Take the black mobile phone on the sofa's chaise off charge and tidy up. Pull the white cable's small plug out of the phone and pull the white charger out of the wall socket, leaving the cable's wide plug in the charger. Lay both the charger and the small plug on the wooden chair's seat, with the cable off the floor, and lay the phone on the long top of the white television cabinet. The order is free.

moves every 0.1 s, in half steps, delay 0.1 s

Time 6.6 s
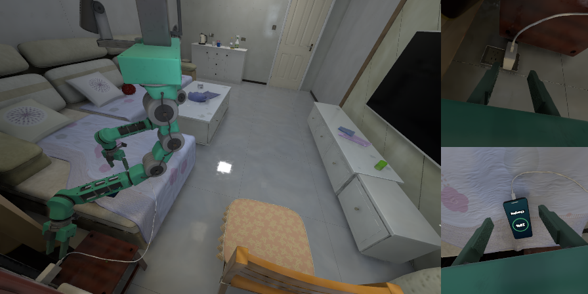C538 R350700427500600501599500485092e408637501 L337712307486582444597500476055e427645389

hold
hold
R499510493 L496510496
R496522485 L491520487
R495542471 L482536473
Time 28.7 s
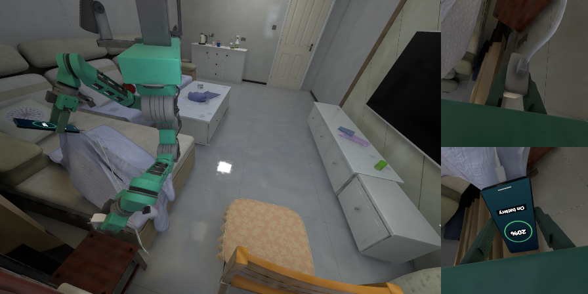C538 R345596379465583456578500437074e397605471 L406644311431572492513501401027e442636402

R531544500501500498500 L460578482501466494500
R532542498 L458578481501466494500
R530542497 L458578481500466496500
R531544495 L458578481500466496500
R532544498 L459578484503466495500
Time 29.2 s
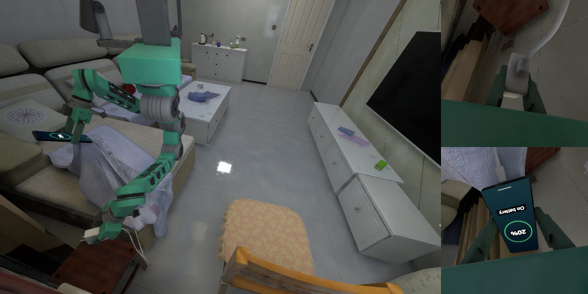C538 R353608378465583457578500437074e402613475 L395664307440576474541501409027e444642413

R532544498501500498500 L459578484503466495500
R530546499 L461578485502468496500
R526546502 L463578488502472496500
R522548504501500498500 L464578491502474496500
R519548507 L466576492501476498500
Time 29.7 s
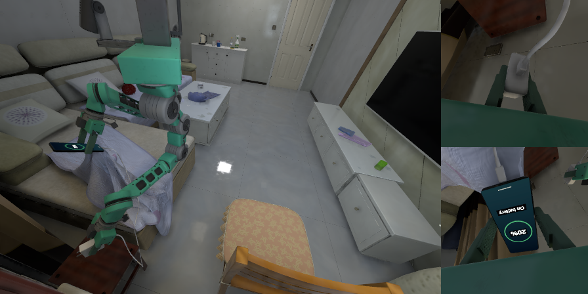C538 R360620379466584457578500437074e407619480 L385684304452579461564501423027e449644416

R513548511 L468574493501478498500
R509546513503500499500 L469574496501480498500
R504544515 L470576498503480499500
R498542517501500498500 L470576497503482499500
R495542520501500498500 L470574497503482499500
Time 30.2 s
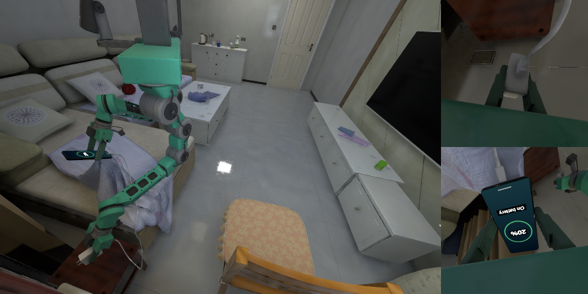C538 R363633382466585458578500437074e409625486 L377704302462580454577500437027e451646413

R492540521 L470574497501482498500
R492540521503500499500 L470576498501482498500
R489538522 L470574498503482499500
R489538522503500499500 L472574497503482499500
R488540523 L472572497501484498500
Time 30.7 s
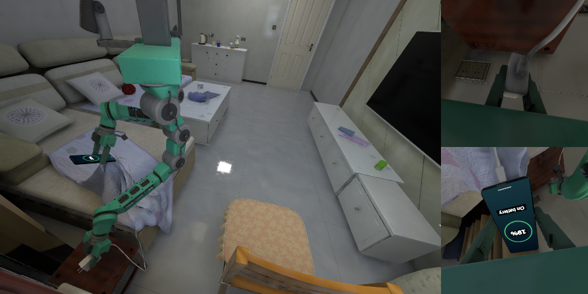C538 R361644387468586460578500437074e411629493 L370724302471581450586500450027e448649405

R489538522501500498500 L474568498500484500500
R491532518501500498500 L479554501502488501500
R494522513 L487534500502492501500
R496510507 L494514499
hold
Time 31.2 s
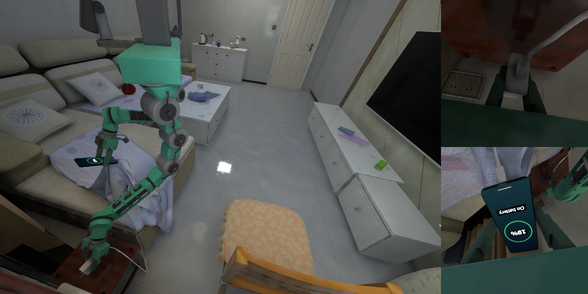C538 R359652392468586461578500437074e412632498 L364738301476582448591500459027e441650397

hold
hold
hold
hold
hold
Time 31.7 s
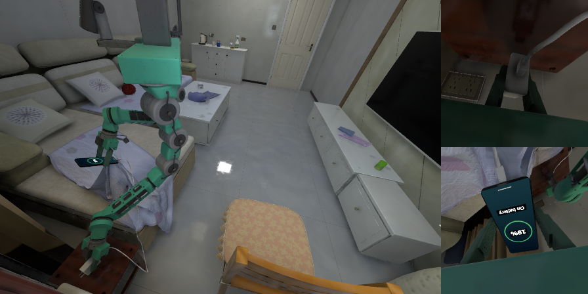C538 R359652392468586461578500437074e412632499 L364738301476582448591500459027e441650397

R499498497
L498500499
hold
hold
hold
hold
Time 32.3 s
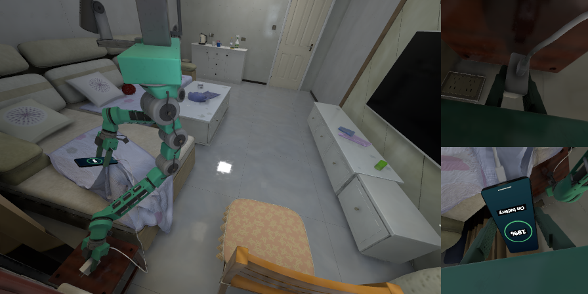C538 R358652392469586461578500437074e412632498 L364738301476582448591500459027e441650397

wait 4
L501508498
L501522498
L500538500
L500548500
L500548500
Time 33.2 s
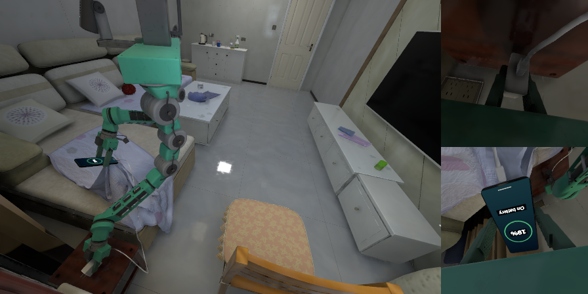C538 R359652392468586461578500437074e412632498 L364744301476582448591500459027e440651395

L500542500
L500536500
L505540507
L509548513
L513554518
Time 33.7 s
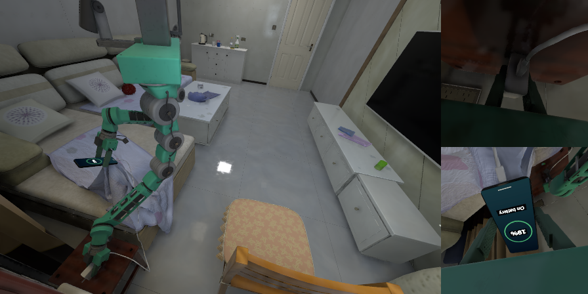C538 R358652391468586460578500437074e412632498 L363748299476582448591500459027e436651392

L515556519
hold
L516556521
hold
hold
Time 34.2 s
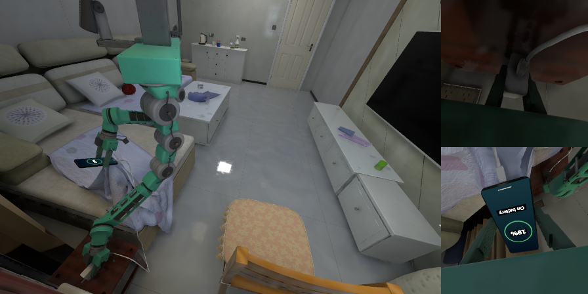C538 R359652391469586460578500437074e412632498 L362748299476581447591500459027e435651391

hold
hold
hold
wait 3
L513538515
L508520511
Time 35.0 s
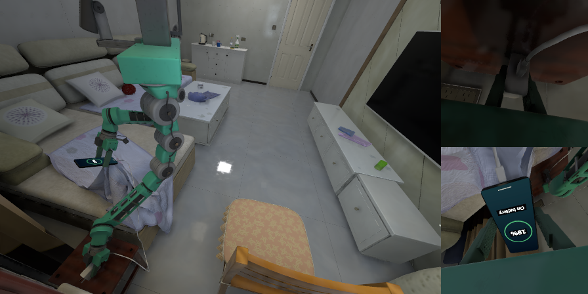C538 R359652391469586460578500437074e412632498 L362748299476581447591500459027e435651391

L505510507
L503502504
L502500501
hold
hold
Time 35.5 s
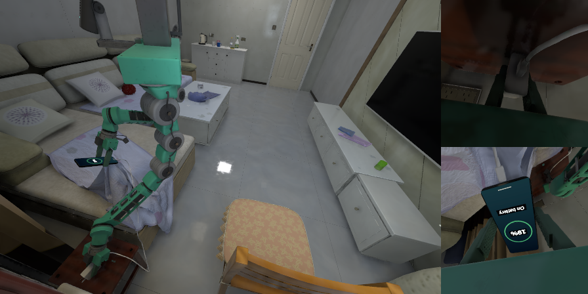C538 R358652392468586461578500437074e412632498 L362748299476582447591500459027e435651391

L500500500501500498519
hold
hold
hold
hold
hold
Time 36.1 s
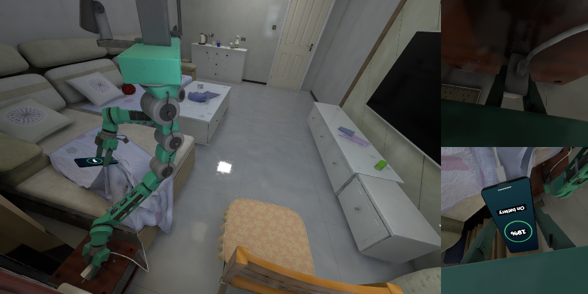C538 R359652392468586461578500437074e412632498 L363748299477582448591500459027e435651391

hold
hold
hold
R500498500
L500500500
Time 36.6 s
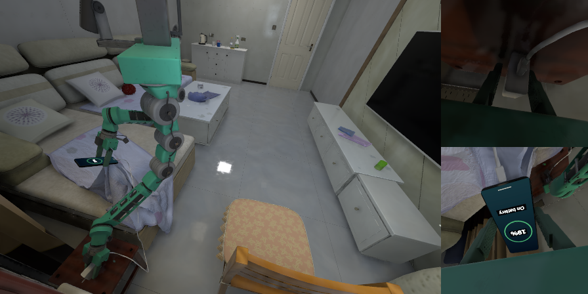C538 R358652392469586461578500437074e412632498 L363748299477582448591500459046e435651391

L501490503
L502474505
L505452509
L507438512
L508430515499504502500
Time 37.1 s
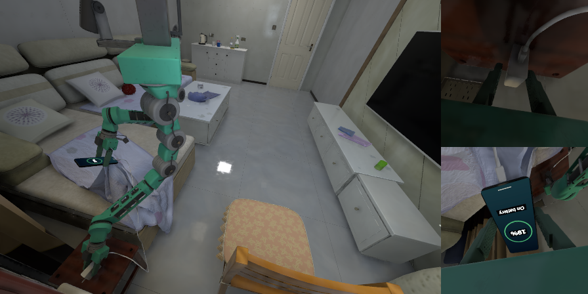C538 R358652392469586461578500437074e412632498 L363741300477582448591500459046e438650394

L512430517497510501500
L521426517496522503500
L530424521495536506500
L537424525494546508500
L540424527494554508500
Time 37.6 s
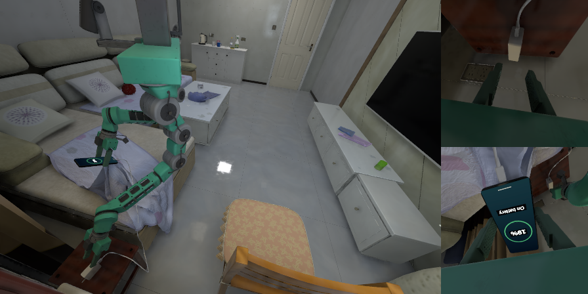C538 R358652392469586461578500437074e412632498 L368722305464580451582501443046e448649405

L539424526494556508500
L537424529493556510500
L531428536493556510500
L528432547495556511500
L522436560496556512500
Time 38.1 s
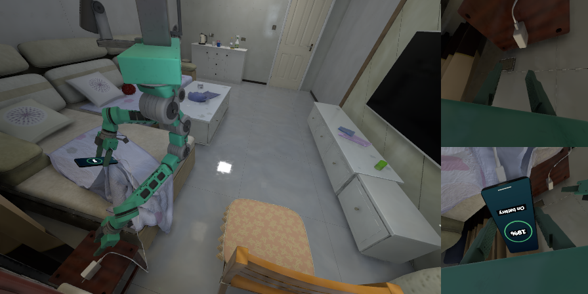C538 R358652392469586461578500437074e412632498 L378703314439574471545502411046e451645419

L516440571497556514500
L510446583499558515500
L505452594502556514500
L499458605505556513500
L496460612506556514500e502496510
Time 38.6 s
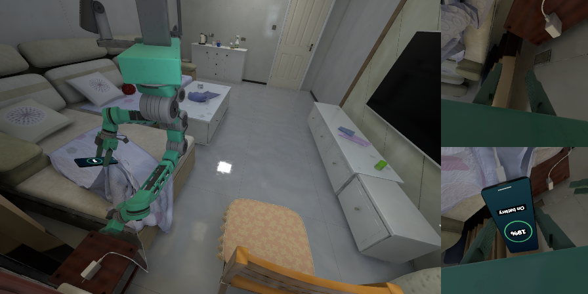C538 R358652392469586461578500437074e412632498 L382688334424565503498503400046e448642425

L495462618506556514500e506496510
L496462616506556514500
L497462619506558514500
L499460615506556514500
L500464607506554514500
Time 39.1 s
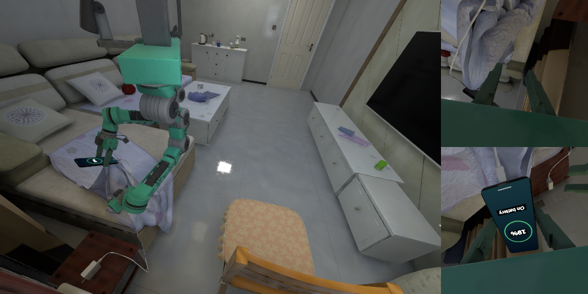C538 R358652392468586461578500437074e412632498 L381677364428555543450503413046e450640428

L503468597507548512500
L501476574505538509500
L501486547504524504500
L500494522504512502500
hold
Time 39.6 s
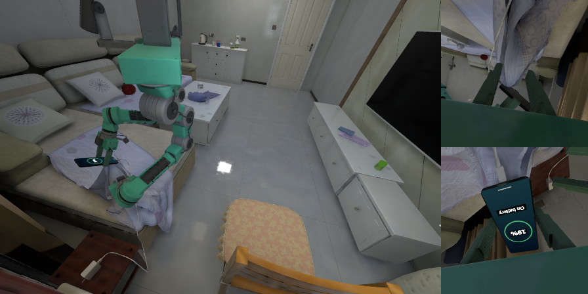C538 R358652392468586461578500437074e412632498 L381671383441548566425500433046e455636428

L499500502
hold
hold
hold
L491506505500500500526
L481510511
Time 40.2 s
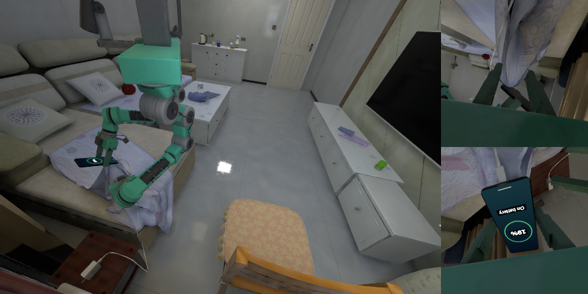C538 R358652392468586461578500437074e412632498 L381671383442547566425500434046e455636428

L472516515
L467518517
L468520520
L468520520
L468522524
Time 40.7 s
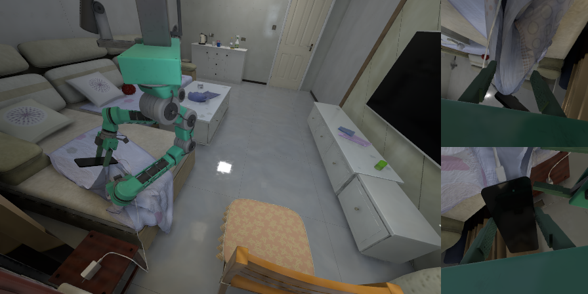C538 R358652392468586461578500437074e412632498 L374675388442547567425500434072e459638427

L466524528
L465526534
L466526537
L468526538
L469526536
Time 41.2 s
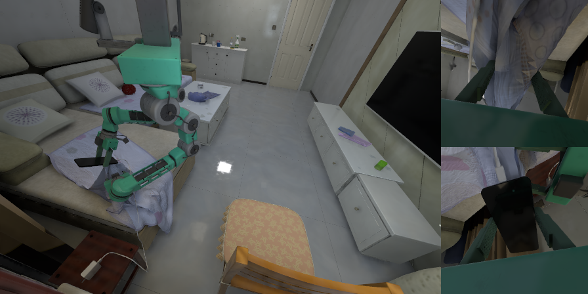C538 R358652392468586461578500437074e412632498 L365682396442547567425500434072e465640423

L473522531
L479518525
L488510512
hold
L500500500
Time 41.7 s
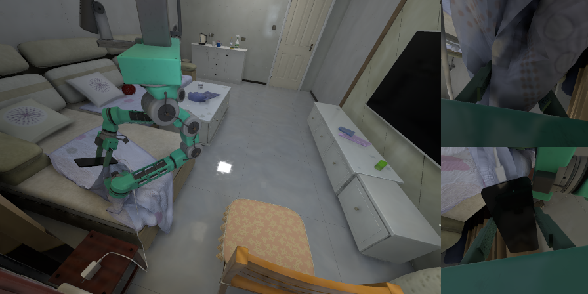C538 R358652392468586461578500437074e412632498 L360686403442547567425500434072e468640420

hold
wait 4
L499500502
hold
hold
hold
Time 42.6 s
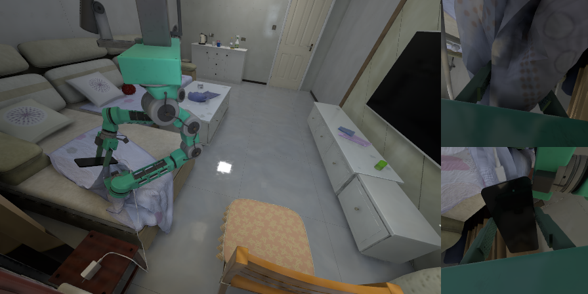C538 R358652392468586461578500437074e412632498 L360686403442547566425500434072e469640420

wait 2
L500500500500500500490
L500500500500500500490
L500500500500500500490
hold
L498500499500500500490
L498500499500500500490
L500500500500500500490
L500500500500500500490
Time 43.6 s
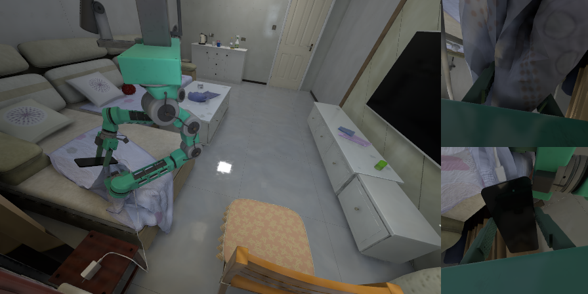C538 R358652392468586461578500437074e412632498 L360686403442547567425500434062e468640420

hold
L500500500500500500490
L500500500500500500490
L500500500500500500490
L498500499500500500490
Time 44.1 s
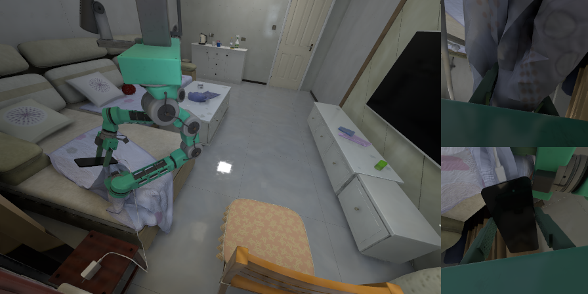C538 R358652392468586461578500437074e412632498 L360686403442547567425500434052e469640420

L498500499500500500490
L500500500500500500490
L500500500500500500490
L500500500499500502490
L500500500499500502490
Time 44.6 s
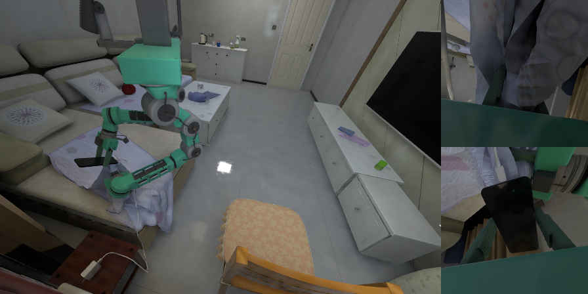C538 R358652392468586461578500437074e412632498 L360686403442547567425501434029e468640420

L500500500500500500490
L498500499500500500490
L498500499500500500492
L500500500500500500494
L500500500500500500495
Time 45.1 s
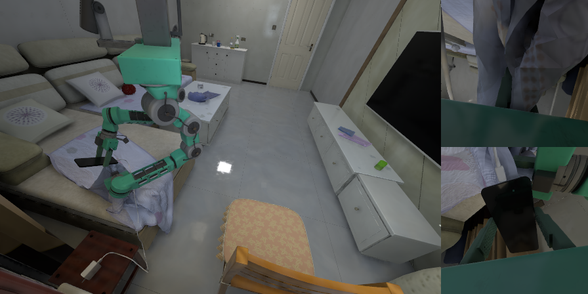C538 R358652392468586461578500437074e412632498 L360686403442547566425500434010e468640420

L500500500500500500495
hold
hold
L500504500
L499510502
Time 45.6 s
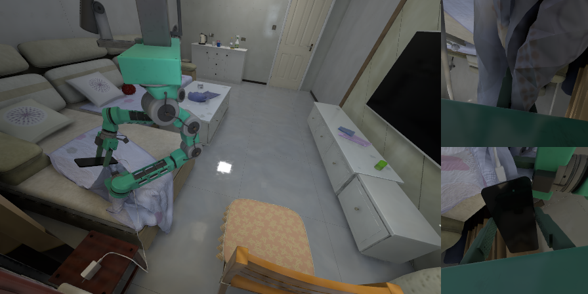C538 R358652392468586461578500437074e412632498 L360686403442547566425500434008e469640420

L501516503
L501518503
L501520503
L500522504
L500522504
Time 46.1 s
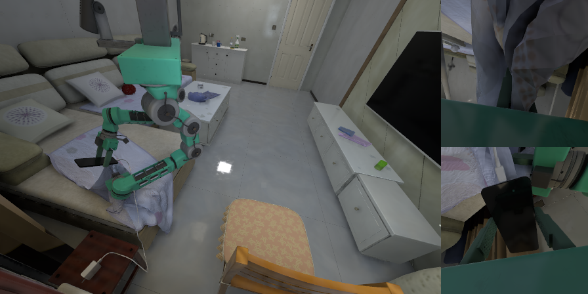C538 R358652392468586461578500437074e412632498 L360689403442547566425500434008e469641420

L503520504
L503516504
hold
L501508503
hold
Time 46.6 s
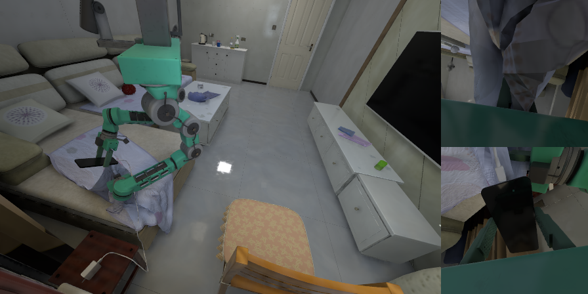C538 R358653392468586461578500437074e412632498 L360693404441547566425500434008e469641419

R500492500501500498500
hold
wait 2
L504512504
L504518504
L505522507
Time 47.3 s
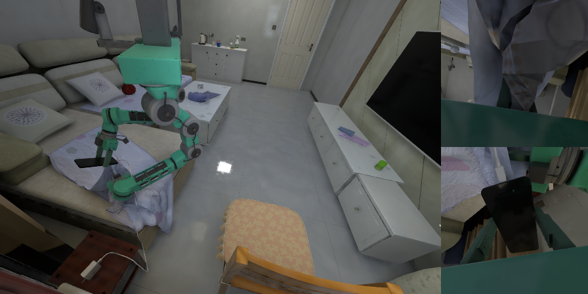C538 R358653392469587461578500437074e412632498 L360693404441547566425500434008e469641419

L505522507
L507524508
L507524508
L506520505
hold
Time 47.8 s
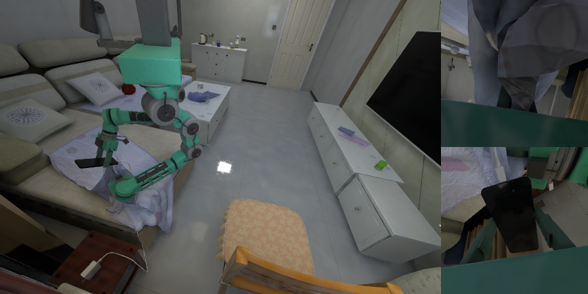C538 R358654392469586461578500437074e412632498 L360696405441546566425499434008e469641419

hold
hold
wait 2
R501484503496500503500 L504518504
R503484504493500505500 L506520505
R504484504492500507500 L507522508
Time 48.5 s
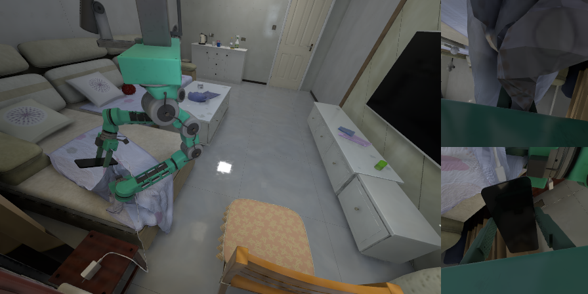C538 R358653392468586460578500437074e412633499 L360696405441546566425499434008e469641419

R504482504489500508500 L507522508
R504480504488500510500 L505522507
R504478506488500510500 L506524505
R504476506488500510500 L506524505
R504476504486500511500 L508524506
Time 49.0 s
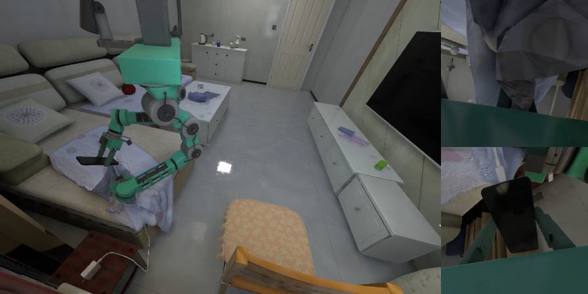C538 R359652393461579452578500437074e415636506 L360697405441546566425499434008e469641419

R504476504487500509500 L507526508
R504476504489500508500 L509526509
hold
hold
hold
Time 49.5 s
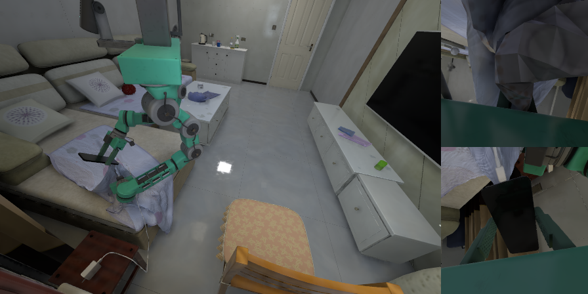C538 R360651393456571445578500437074e418637512 L360698405441546566425499434008e469642419

L506520505
hold
hold
hold
hold
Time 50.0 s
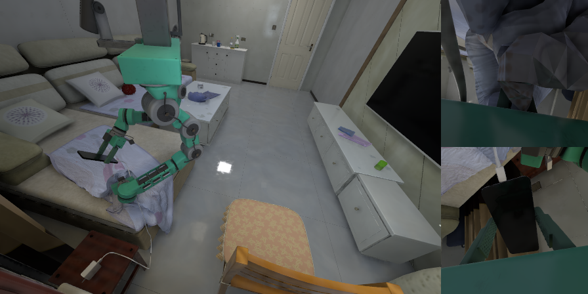C538 R360648393456571445578500437074e418637512 L361701406442547566425500434008e469642419

hold
hold
hold
hold
hold
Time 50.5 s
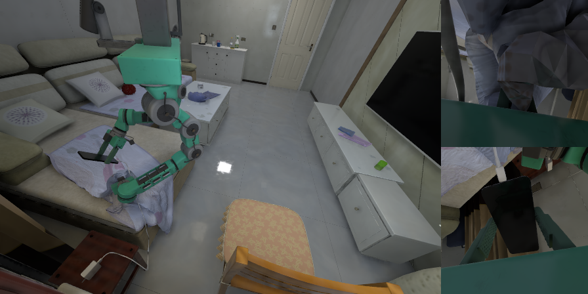C538 R360649393456571445578500437074e418637512 L361701406442547566425500434008e469642419

hold
hold
hold
hold
hold
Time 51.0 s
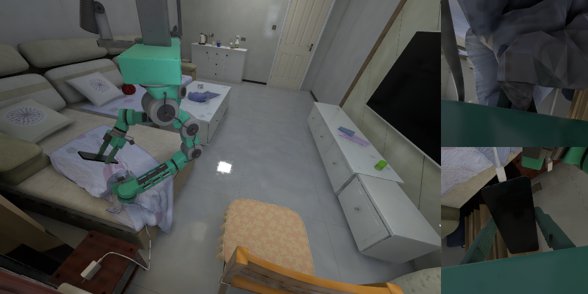C538 R360649393456571445578500437074e418637512 L361701406442547566425500434008e469642419

hold
L500500500500500500540
L500500500500500500540
L500500500500500500540
L500500500500500500540
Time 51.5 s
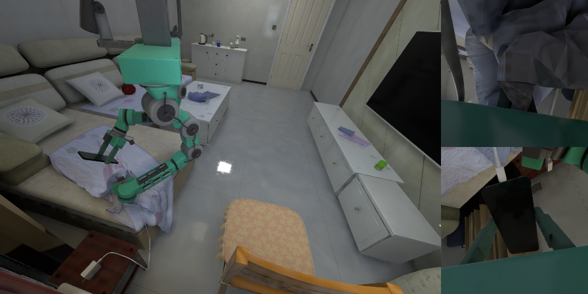C538 R360649393456571445578500437074e418637512 L361701406442547566425500434008e469642419

L500500500500500500540
hold
hold
hold
hold
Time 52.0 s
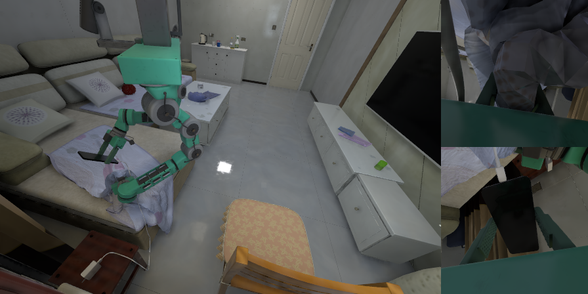C538 R360649393456571445578500437074e418637512 L361701406442547566425500434046e469642419

hold
hold
L505494494
L512484486
L521474475
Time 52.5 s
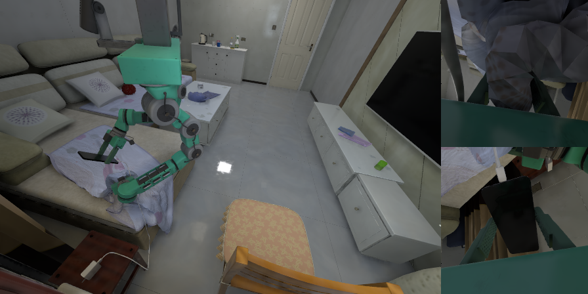C538 R360649393456571445578500437074e418637512 L362701406442547566425500434055e469642419

L530466466
L533460461
L533460461
L530462457499498497500
L528466452499494497500
